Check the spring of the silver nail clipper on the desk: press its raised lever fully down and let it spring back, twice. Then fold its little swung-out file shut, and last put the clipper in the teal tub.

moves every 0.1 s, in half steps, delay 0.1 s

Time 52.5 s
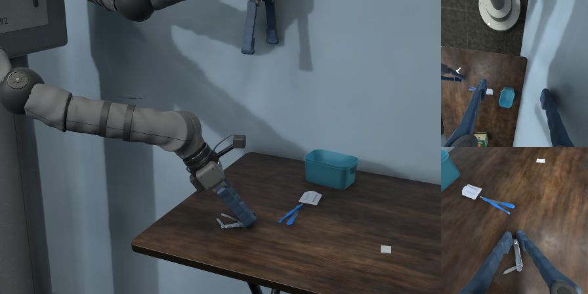C521 R515672581559581501509495400010e396599588 L524595670500600500549500587124e450561648

R498496498 L500500494498506502500
R498488498 L499500486498516504500
R498472500 L498500472494530506500e502488500
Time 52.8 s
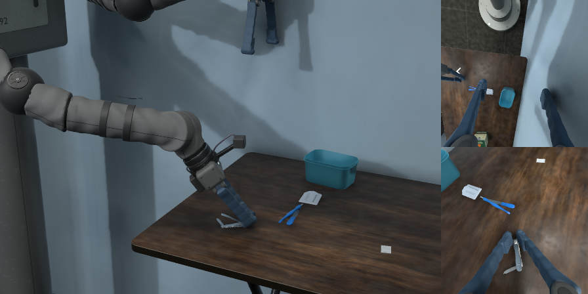C521 R515671581559581501509495400010e395599587 L524595670500600500550501586124e450560648

R500456502502502500500 L497500458491542507500e502484500
R500444504512514503500e496474466 L498502450489552507500e502480500
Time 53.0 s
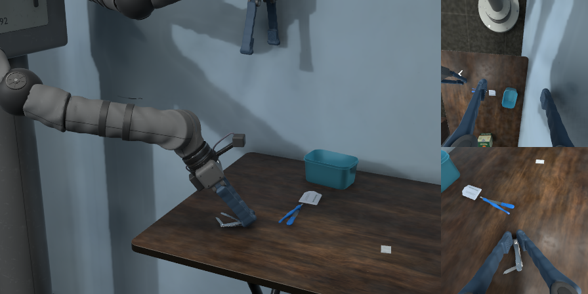C521 R515669581559581501509495401010e395599585 L524595667498600498558503582124e450559648

R498440506524526506500e502466466 L496504444487558509500e502474500
R495438510537544511500 L494506441485560509500
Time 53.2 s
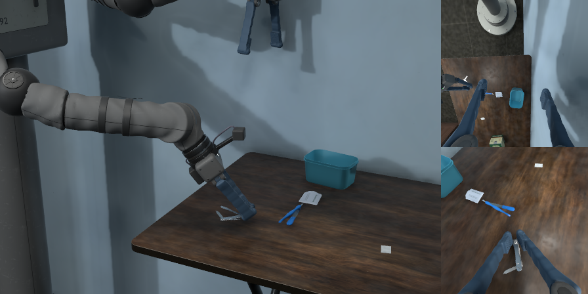C521 R515664581559581501505498400010e395597582 L524596663495600496569507572124e450557648

R493440512549558516500 L494506441483560507494
R491440515555566518500 L494506443481558507500
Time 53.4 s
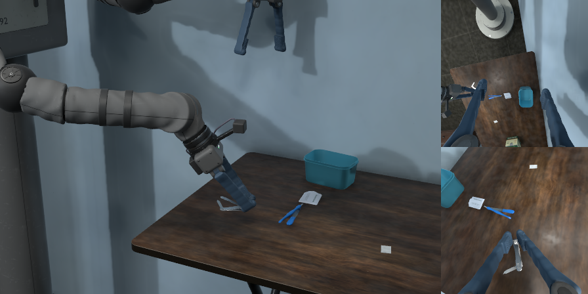C521 R515660582557582503492509401010e395594581 L523596659491599493580511559124e451555648

R493440520557572520500e518460495 L492508443481558507482
R490442523557574522500e518460495 L492510443480558505500
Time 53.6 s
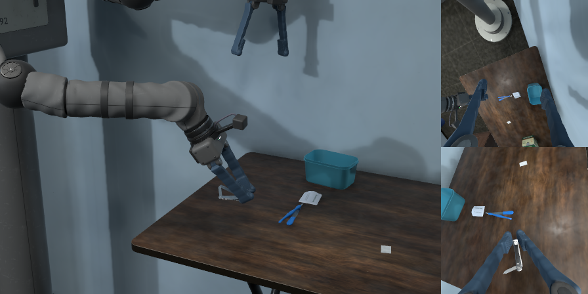C521 R514655583553585505473523407010e396592580 L523597654488599490588516544124e451552648

R488444525556576524500 L492512443480560503470
R486448529554578526500 L490514443478558502500
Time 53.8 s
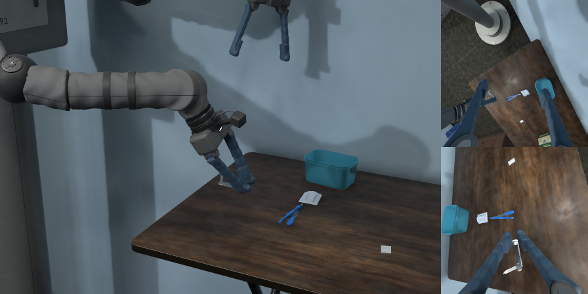C521 R513650585550586508453535419010e398588580 L522598649484598487594519528101e451550648

R486450533552578526500 L490516445478558502487
R483454539550580528500 L488520447476558502500
